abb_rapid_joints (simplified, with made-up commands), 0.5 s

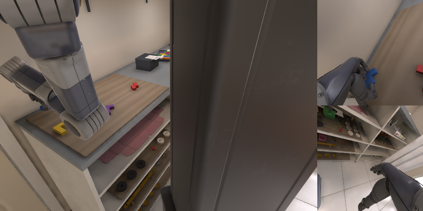R joints -24 17 143 51 25 -59 -136, 220 -331 625, -1 0 -100, 100 1 -1, 96, tips 15 -12 123, 21 106 124, 4 106 125, -13 107 122, -28 104 102. L joints 15 21 30 83 11 -70 -35, 487 440 919, 0 0 -100, -98 -20 0, 21, tips 17 -21 107, 17 -71 108, 6 -43 67, -10 -40 60, -21 -40 54. Torso joints 717. Base. Camera -233 113 1327, 81 -17 -56, -23 -97 -4
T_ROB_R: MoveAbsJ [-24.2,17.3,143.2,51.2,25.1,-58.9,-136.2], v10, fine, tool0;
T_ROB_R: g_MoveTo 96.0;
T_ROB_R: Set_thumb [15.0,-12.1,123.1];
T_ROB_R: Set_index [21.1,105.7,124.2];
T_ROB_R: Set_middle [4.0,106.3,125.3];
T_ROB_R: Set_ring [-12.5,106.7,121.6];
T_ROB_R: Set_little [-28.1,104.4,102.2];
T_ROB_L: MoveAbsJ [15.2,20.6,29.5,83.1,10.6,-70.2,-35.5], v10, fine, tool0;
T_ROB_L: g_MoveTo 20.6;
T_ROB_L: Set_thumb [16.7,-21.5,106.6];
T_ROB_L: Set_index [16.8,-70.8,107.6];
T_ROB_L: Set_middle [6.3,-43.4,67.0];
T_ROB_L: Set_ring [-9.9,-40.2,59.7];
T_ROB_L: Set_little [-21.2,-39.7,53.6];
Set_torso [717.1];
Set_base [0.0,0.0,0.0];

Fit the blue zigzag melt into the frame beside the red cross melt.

T_ROB_R: Set_thumb [14.9,-12.0,123.1];
T_ROB_L: MoveAbsJ [16.1,25.5,28.4,90.4,8.0,-81.9,-33.0], v150, fine, tool0;
T_ROB_L: g_MoveTo 5.7;
T_ROB_L: Set_thumb [17.1,-29.0,104.3];
T_ROB_L: Set_index [17.9,-62.8,105.1];
T_ROB_L: Set_middle [6.4,-44.4,63.0];
T_ROB_L: Set_ring [-9.9,-42.0,55.8];
T_ROB_L: Set_little [-21.2,-40.6,52.0];
Set_base [0.1,-0.1,0.0];
